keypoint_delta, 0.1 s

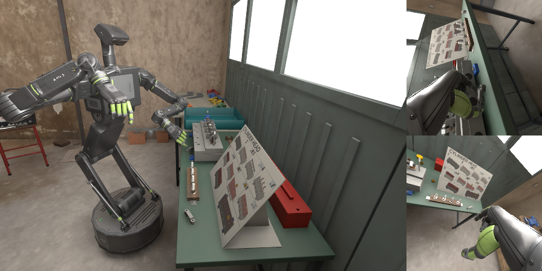R -308 267 740, -1 100 0, 90 1 -43, 53, tips 15 0 124, 15 93 125, 6 44 74, -10 40 66, -21 39 59. L -97 538 1094, 64 73 27, -42 3 91, 24, tips 15 -19 125, 15 -72 126, 6 -44 74, -10 -40 66, -21 -39 60. Base. Camera 1403, 1 40 92, 100 -3 0

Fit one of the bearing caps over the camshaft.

R500500500504500498496500502t500500500i500500500m500500500r500500500l499500500 L509501483490497514496497528t500497500i500505499r500500500l500500500
